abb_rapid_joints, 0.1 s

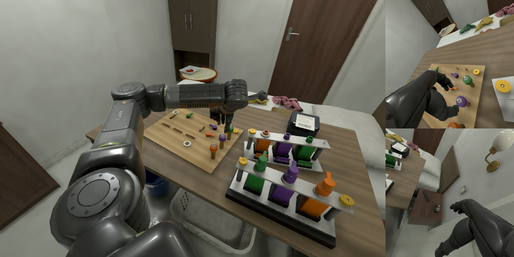R joints 14 119 15 121 107 -67 38, 364 -335 1191, 0 0 -100, 100 0 0, 96, tips 15 -12 123, 21 106 124, 4 106 125, -13 107 122, -28 104 102. L joints 90 69 -86 108 53 -99 100, 467 433 987, 1 0 -100, -43 -90 0, 44, tips 15 -17 124, 24 -76 126, 6 -77 125, -10 -40 66, -21 -39 60. Torso joints 295. Base. Head 54 37. Camera 61 70 1398, 45 65 -62, 81 -59 -3
T_ROB_R: MoveAbsJ [14.4,118.8,15.4,121.4,107.4,-66.9,38.0], vmax, fine, tool0;
T_ROB_R: g_MoveTo 96.0;
T_ROB_R: Set_thumb [15.0,-12.1,123.1];
T_ROB_R: Set_index [21.1,105.7,124.2];
T_ROB_R: Set_middle [4.0,106.3,125.3];
T_ROB_R: Set_ring [-12.5,106.7,121.6];
T_ROB_R: Set_little [-28.1,104.4,102.2];
T_ROB_L: MoveAbsJ [90.3,68.6,-86.3,107.8,53.3,-99.2,100.2], vmax, fine, tool0;
T_ROB_L: g_MoveTo 44.1;
T_ROB_L: Set_thumb [15.0,-17.3,124.3];
T_ROB_L: Set_index [23.6,-76.3,125.8];
T_ROB_L: Set_middle [6.1,-76.6,125.5];
T_ROB_L: Set_ring [-10.0,-40.1,66.0];
T_ROB_L: Set_little [-21.1,-38.9,59.7];
Set_torso [294.7];
Set_base [0.0,0.0,0.0];
Set_head [54.0,37.1];

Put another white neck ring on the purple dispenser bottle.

T_ROB_R: Set_thumb [14.9,-12.0,123.1];
T_ROB_L: MoveAbsJ [87.3,77.7,-86.8,112.6,51.8,-94.3,98.5], vmax, fine, tool0;
T_ROB_L: g_MoveTo 44.3;
T_ROB_L: Set_thumb [15.3,-17.4,124.4];
T_ROB_L: Set_index [23.6,-76.4,125.8];
T_ROB_L: Set_middle [5.8,-76.7,125.6];
T_ROB_L: Set_ring [-10.1,-40.0,65.9];
T_ROB_L: Set_little [-20.7,-38.9,59.7];
Set_base [0.0,-0.1,0.0];
